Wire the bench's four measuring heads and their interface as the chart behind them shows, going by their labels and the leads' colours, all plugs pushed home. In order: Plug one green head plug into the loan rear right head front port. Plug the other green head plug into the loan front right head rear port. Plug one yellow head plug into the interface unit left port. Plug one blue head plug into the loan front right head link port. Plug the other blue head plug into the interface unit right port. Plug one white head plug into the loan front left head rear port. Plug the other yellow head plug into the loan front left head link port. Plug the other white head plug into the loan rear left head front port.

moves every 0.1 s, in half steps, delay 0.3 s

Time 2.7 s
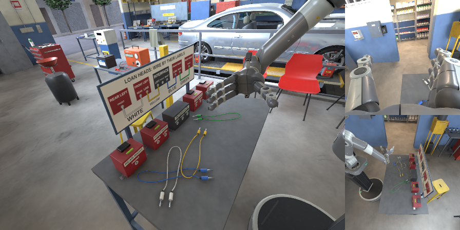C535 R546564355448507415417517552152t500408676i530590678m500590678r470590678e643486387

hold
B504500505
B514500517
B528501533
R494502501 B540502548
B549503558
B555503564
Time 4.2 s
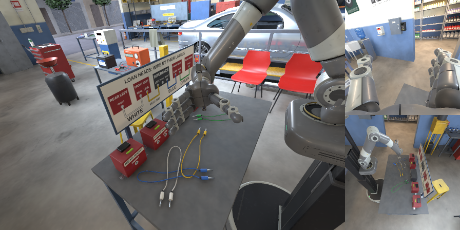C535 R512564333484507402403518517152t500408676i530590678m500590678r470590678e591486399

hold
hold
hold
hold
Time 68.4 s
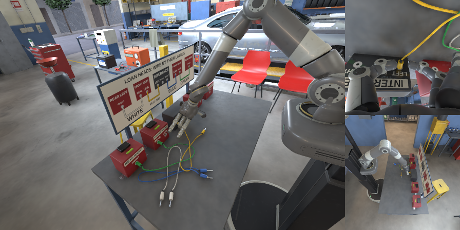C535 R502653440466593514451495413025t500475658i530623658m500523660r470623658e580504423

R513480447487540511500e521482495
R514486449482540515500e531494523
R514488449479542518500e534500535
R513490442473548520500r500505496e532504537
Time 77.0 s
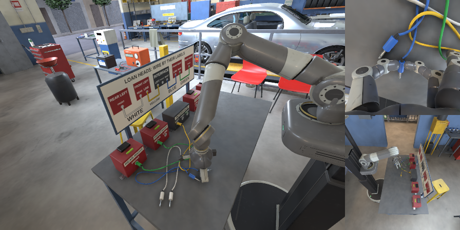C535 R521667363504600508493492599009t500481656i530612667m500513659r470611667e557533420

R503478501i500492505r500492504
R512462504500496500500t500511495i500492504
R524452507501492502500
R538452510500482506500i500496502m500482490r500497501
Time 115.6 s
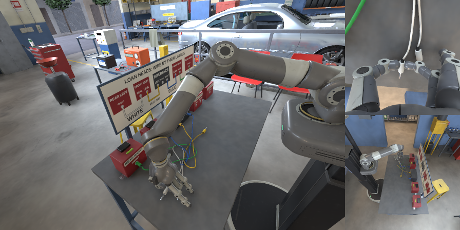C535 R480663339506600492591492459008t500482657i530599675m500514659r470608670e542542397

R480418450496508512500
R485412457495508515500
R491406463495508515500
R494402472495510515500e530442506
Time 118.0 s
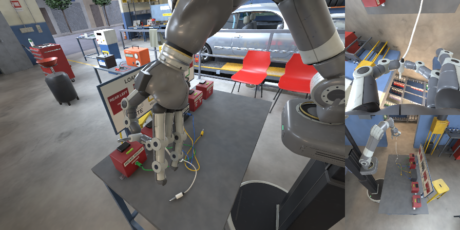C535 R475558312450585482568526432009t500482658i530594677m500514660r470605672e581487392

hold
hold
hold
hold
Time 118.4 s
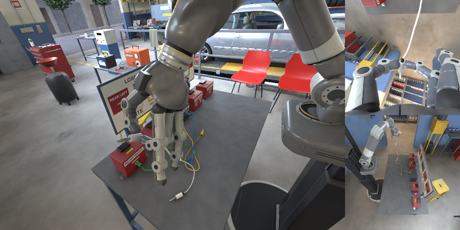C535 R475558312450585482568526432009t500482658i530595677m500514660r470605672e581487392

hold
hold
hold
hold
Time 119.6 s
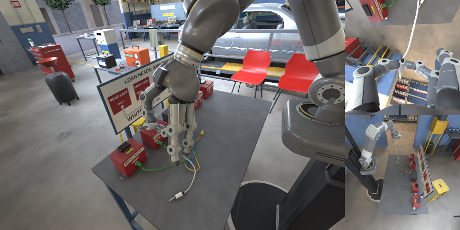C535 R483562327451586486564525428009t500482658i530595677m500514660r470605672e591483398

R550524588502518493500t500510495m500484491
R550524588502518493500t500511494m500482490
R550522588500518494500
R549522591501520496500t500511494
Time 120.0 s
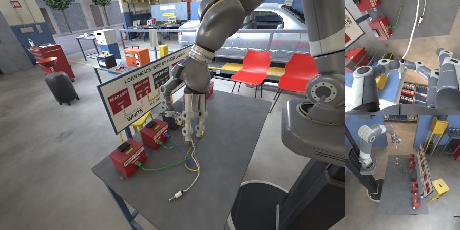C535 R494567347454588492557523421008t500482658i530595677m500514660r470605672e605480404

R549522591501520496500
R550524588501520497500
R550524588501522497500
R550522588501522497500
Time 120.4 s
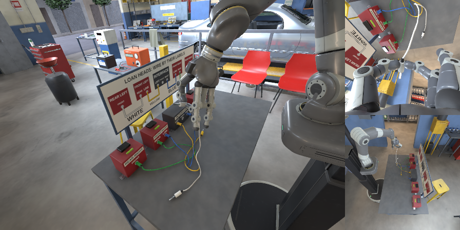C535 R504571365455589498547521414008t500482658i530595677m500513660r470605672e619479409

R550522586501522497500
R550524588503524497500
R548526589503524497500
R546530588501524497500
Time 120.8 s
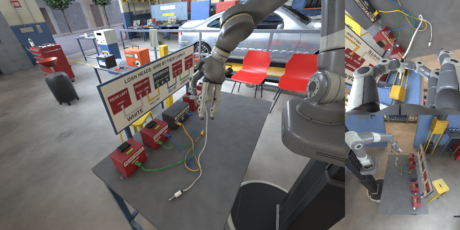C535 R515576385457590505533521408008t500483658i530595677m500513660r470605672e632480414

R541534587501524497500
R539540586501524497500t500508496i500499500m500487493
R536544585502524499500t500509495m500485492
R534548584502522499500t500510494m500483490
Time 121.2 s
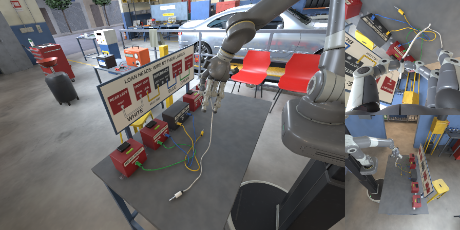C535 R528584408460591514514521403008t500483658i530595677m500513660r470605672e643482416

R534550584502522499500t500511494i500501499m500482489
R532552584502522499500
R532552584502522499500
R530552585500522500500
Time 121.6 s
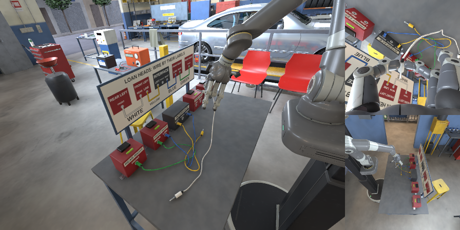C535 R536594427464591521497521402008t500483658i530593677m500514660r470605672e647482415

R530550585497522497500
R530550585494522494500
R530552585491520493500
R531552587488518491500
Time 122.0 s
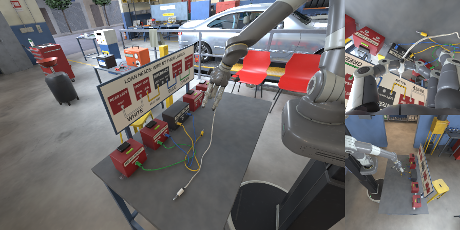C535 R543606446468591526481520404008t500483658i530594676m500514660r470605672e643483417

R529550587486518490500e504556571
R529552587485518488500e503562569
R528556586483516489500e498566566
R523558583482514491500e495570563
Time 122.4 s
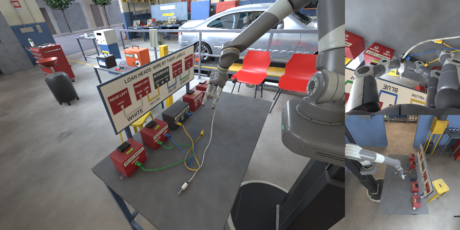C535 R550618465478595522468514406008t500483658i530594676m500514660r470605672e642491430

R518562581482514491500e485576560
R512568576484514491500e478580557
R503572569486512490500m500483490e470580553
R500572559487510492500m500482489
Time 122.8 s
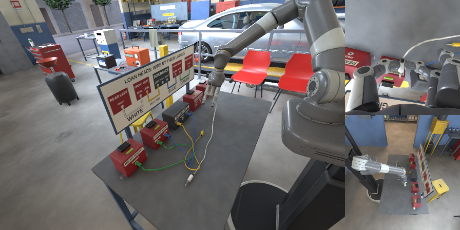C535 R555629482486598512459505409008t500483658i530594676m500514660r470605672e642506445

R496566542492508496500
R493560528495506498500
R491548516
R492538507t500510495m500484491
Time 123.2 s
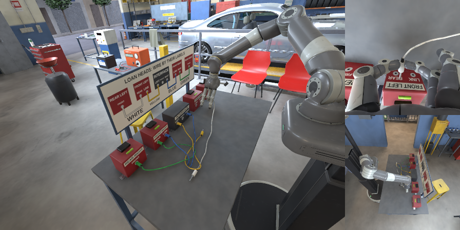C535 R557647498494600498450495414008t500483658i530594676m500514660r470605672e636525457

R494520502t500509496i500499501m500486492
R498504501t500508496m500487493
Rt500507497m500489494
Rt500505497m500491495
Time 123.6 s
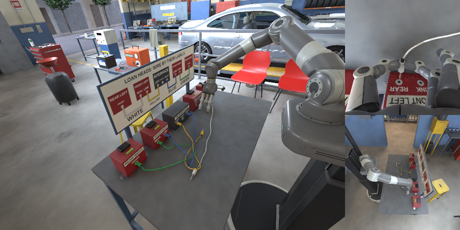C535 R555657501495600496448494415008t500483658i530594676m500514660r470605672e631535461

hold
R497498503
R492494507499502498500i500501499
R487494511499502496500
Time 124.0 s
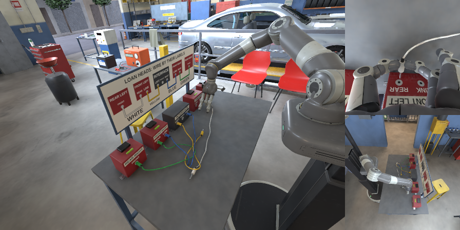C535 R555657501494600497448495415008t500482658i530594677m500514660r470605672e631535461

R486498509
R486500509
R486498509
R486498509
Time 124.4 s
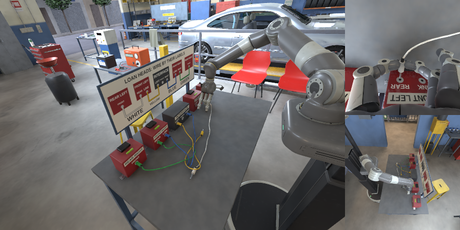C535 R553657503496600497447495415009t500482658i530594676m500514660r470605672e628536462

R486500509
R490500508
Rt500506497m500490495
Rt500507496m500488493
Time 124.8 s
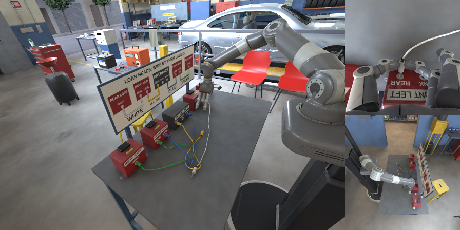C535 R550657505496600496447495415009t500482658i530594676m500514660r470605672e625537462

Rt500508495m500486492
Rt500510495m500485491
R499498503t500505498m500492496r500501499
R500498500501500502500t500500501m500500501r500501500
R500500500501500504500t500498500m500501500r500501500
R500500500501500504500t500497500m500502500e515504501
R504500499505500509500t500496499m500503499
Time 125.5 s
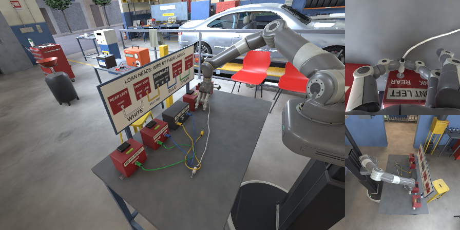C535 R550657505496600496447495415008t500482658i530594676m500514660r470605672e624538462

R508504497510498518500t500494499i500509496m500506499r500505497
R511504494514496523500t500497500i500519490r500512491
R510504492515494524500i500520489r500509493
R508504493515494524500i500517488r500512490
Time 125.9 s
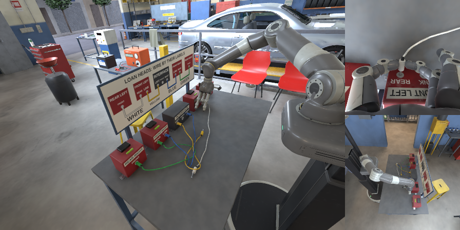C535 R550657505492600499447495415014t500480658i530595676m500516661r470605672e628538462

R509506495514496527500i500512490r500511491
R507504495510496522500i500509493
R505502496i500506495r500505496
hold
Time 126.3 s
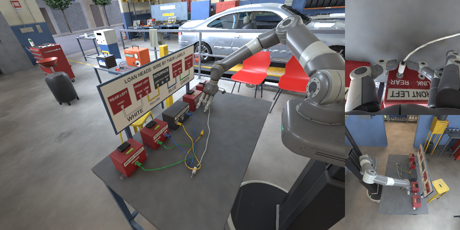C535 R551658504475596509451495413022t500476658i530615665m500521660r470615665e641535461

Ri500501499r500501499
hold
Rt500505500m500495500
hold
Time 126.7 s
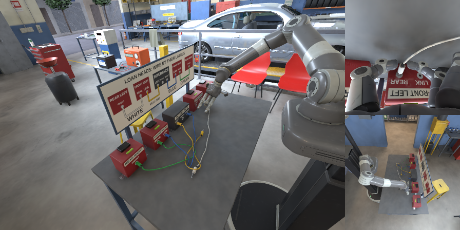C535 R552658504465593513453495412022t500476658i530624658m500522660r470624657e647535460

Rt500505500m500495500
Rt500504500m500495500
Rt500503500m500495500
Rt500503500m500495500
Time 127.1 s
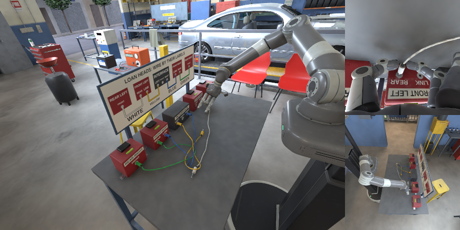C535 R552658504465593513453495412016t500479658i530624657m500518660r470624657e648535460

Rt500499500m500495500
Rt500501498m500497498
Rt500504497i500496504m500493496r500496504
Rt500507496i500493506m500491494r500493506
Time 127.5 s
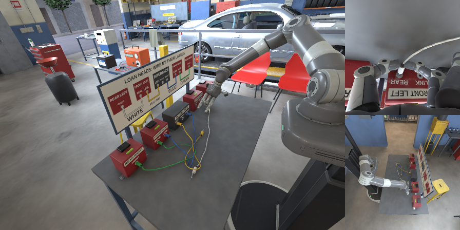C535 R552658504465593513453495412009t500482659i530624657m500514661r470624657e648535460

Rt500507497i500493506m500490495r500493506
Ri500492506m500491496r500492506
R496500499i500492506r500492506
R494500500i500492506r500492506
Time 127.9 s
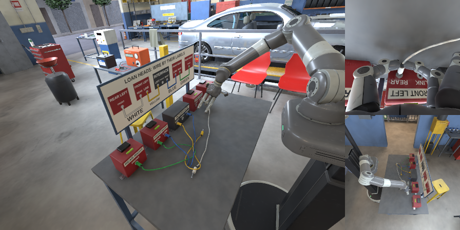C535 R552658504465593513453495412006t500483658i530622660m500512660r470622660e648535460

R492500503t500506498i500492505r500492505
R489500506i500492505r500492505
R484498510i500493504r500493504
R481498511i500492504r500492504e491512505
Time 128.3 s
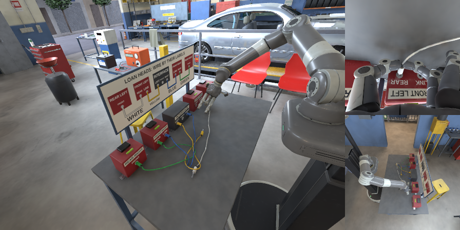C535 R552658504465593513453495412004t500484657i530613666m500511660r470613666e647535460

R481500511e491512505
R477498514i500494503r500494503e489512506
R472500516i500494503m500490495r500494502
R470500517503498501500
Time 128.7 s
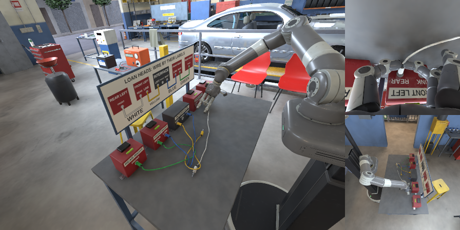C535 R551658505466593513453494412004t500485657i530604672m500512660r470604672e646536461

R477500512
hold
R489500506
R496500499
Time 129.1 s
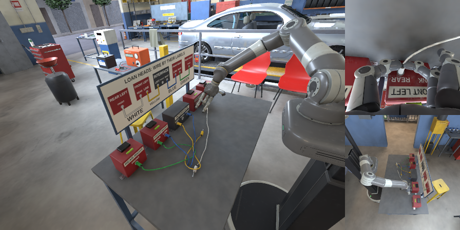C535 R548658507465593513453495412004t500485657i530596676m500512659r470595676e645538461

R499500498
R499500498
hold
hold
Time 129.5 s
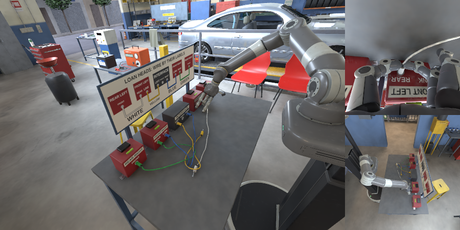C535 R548658507465593514453495412004t500485657i530595677m500512660r470594676e645538461

Rt500504498i500503498m500492496r500503499
Rt500499499i500514492m500499498r500515493
Rt500493501i500524486m500507500r500524486
Rt500492501i500521487m500509500
Rt500492501i500516489m500509500r500516489
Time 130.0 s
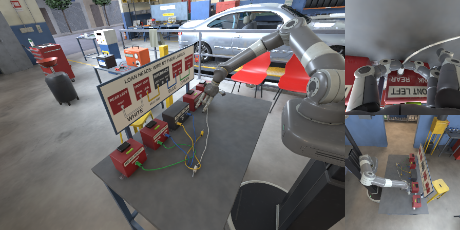C535 R548658507465593513453495412004t500485657i530596676m500512660r470596675e645537461

Ri500509492r500510492
Rt500498500m500502500
Ri500503497
Ri500503497
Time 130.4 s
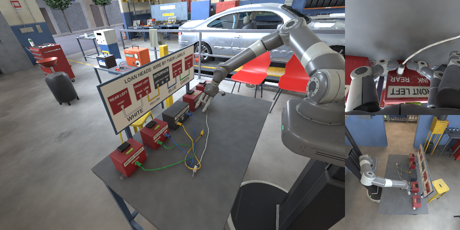C535 R548658507465593513453495412020t500477658i530621660m500521660r470620661e645538461

Ri500503497
R500498500i500503497
Ri500503497
Ri500503497
hold
Ri500503497
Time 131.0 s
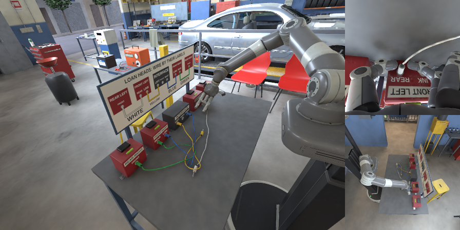C535 R548658507465593513453495412023t500476658i530620661m500522660r470624657e645537461

R503488497t500499500i500503497m500501500
R509468490i500503497
R513450476503506497500i500503497
R508442457507516495500e485414465
R502450444509522497500i500505496e468406458
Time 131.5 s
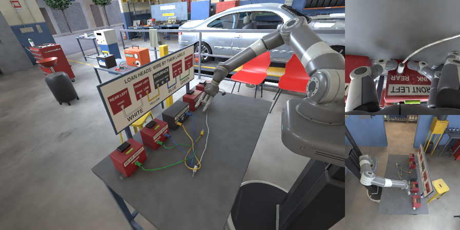C535 R549656506465593513453495412023t500476658i530617663m500522660r470624657e645537461

R496466442510524499500i500506495e453414457
R493476445508524499500e458436464
R491480446508524499500i500505496e464452470
R489484438506526504500i500505496e472464476
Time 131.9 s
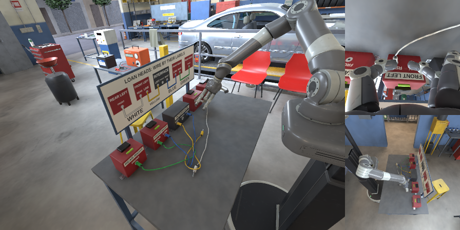C535 R550646498469593521444500417024t500475658i530616665m500523660r470624657e643520454

R485488429501528510500i500505496e486478484
R483492423498530513500i500503497e494492494
R478494414491532516500e499502503
R473498406481536519500e501512510
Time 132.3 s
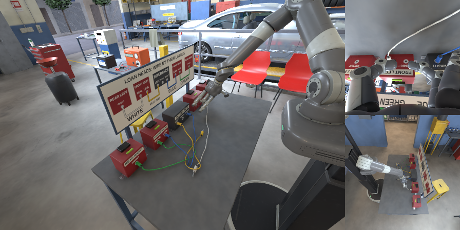C535 R548641483472590533428503431025t500475658i530622659m500523660r470624657e635508447

R472500404479538520500e501520515
R473502406476538517500e494526519
R471506406474536511500e481528519
R471512406471536502500e464530519
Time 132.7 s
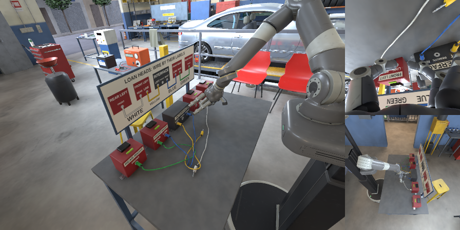C535 R543639464470589533413488453025t500475658i530624657m500523660r470624657e634508447

R472522410466536489500e443534520
R473530416466534482500e431540520
R477538428472528480500e428544517
R483540440479520482500e435546514
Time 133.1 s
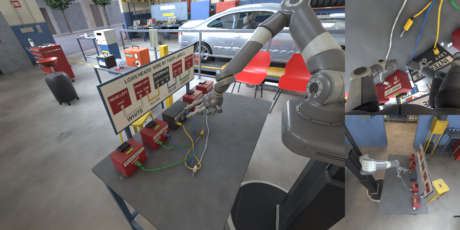C535 R537641442474594523404477485025t500475658i530625657m500523660r470625657e630514451

R489542457487514488500e451542511
R493536475494508494500
R497516491
R501502497
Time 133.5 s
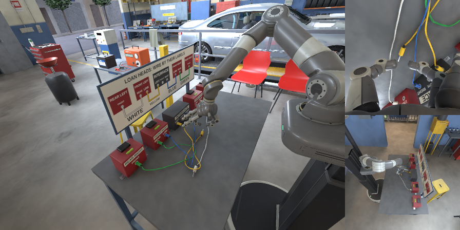C535 R533650427490599508401490508025t500475658i530625657m500523660r470625657e614523455

hold
hold
R494524508499492496500
R492546513497486492500
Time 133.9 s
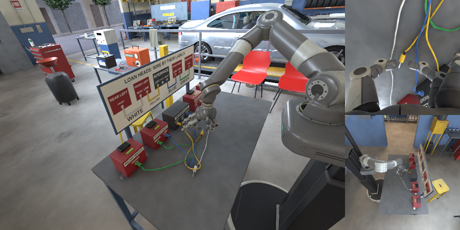C535 R532653425492599507401491510025t500475658i530625657m500523660r470625657e610527455

R491552512497488492500
R496548508499492496500e480538509
R499538503
R500526500500498500500
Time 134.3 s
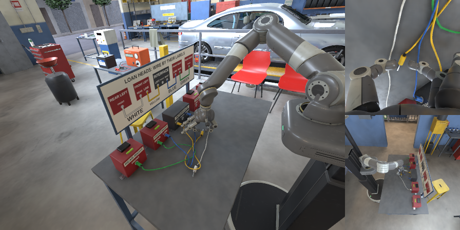C535 R531660427495600505400495503025t500475658i530625657m500523660r470625657e607531456

R500514500
R500508500t500500501r500498502
hold
Rr500497503
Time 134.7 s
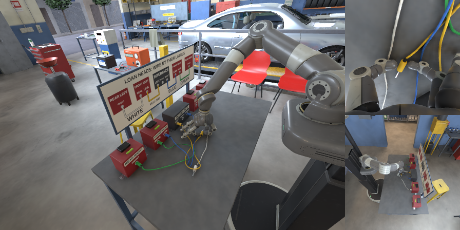C535 R531667427496600505400496500024t500475657i530625657m500523660r470626655e604537457

Rt500500502m500499501
R498506501t500504501m500496500r500498502
R498504501m500495500
Rm500495500
Rt500503501m500495500
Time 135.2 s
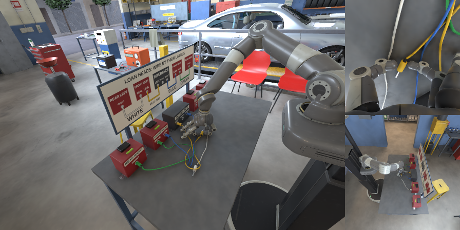C535 R531667427497600505400497500024t500476657i530625657m500523660r470626656e603537457

Rt500503501m500495500
Rt500499501m500499500
Rt500504498i500497503m500492496r500496504
Rt500508496i500493506m500486492r500493506
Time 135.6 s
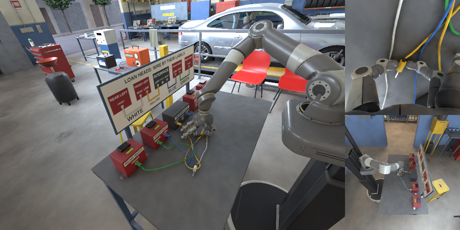C535 R531667427497600505400497500015t500479657i530625657m500517660r470626656e603536457

Rt500511495i500493506m500482490r500493506
Ri500492506r500493506
Rt500511496i500492506r500492506
Ri500492506m500484492
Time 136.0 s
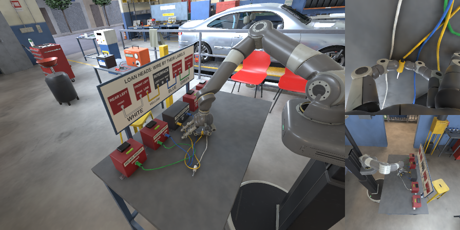C535 R531667427496600505400496500010t500480656i530620661m500513658r470623658e603537457

Ri500492506r500492506
Rt500511495i500492505r500492506
hold
R500500494i500492505m500483491r500492505
